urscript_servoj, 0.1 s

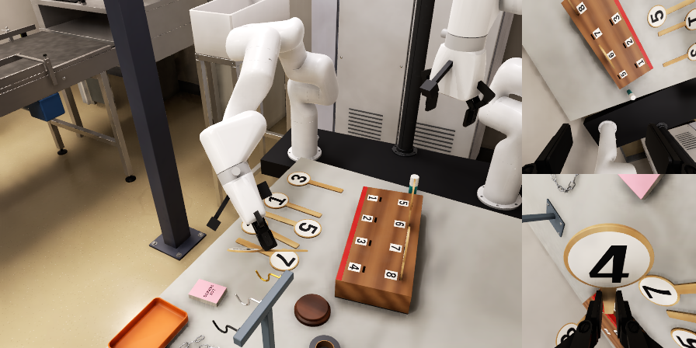R joints -1 30 13 93 43 42 23, 711 -133 937, 27 60 -76, -59 -52 -62, 17. L joints 31 -21 -4 106 -1 94 2, 383 170 1158, 1 -2 -100, -43 -90 1, 89. Camera 1354 257 1628, -71 -43 -56, -48 87 -6
servoj([-0.0194, 0.5169, 0.2219, 1.6278, 0.7511, 0.7278, 0.4035]) # right
rq_move(207) # right
servoj([0.5386, -0.3600, -0.0659, 1.8512, -0.0100, 1.6359, 0.0269]) # left
rq_move(0) # left

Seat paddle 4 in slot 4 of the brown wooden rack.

servoj([-0.0544, 0.5006, 0.2806, 1.6550, 0.8030, 0.7025, 0.2047]) # right
rq_move(255) # right
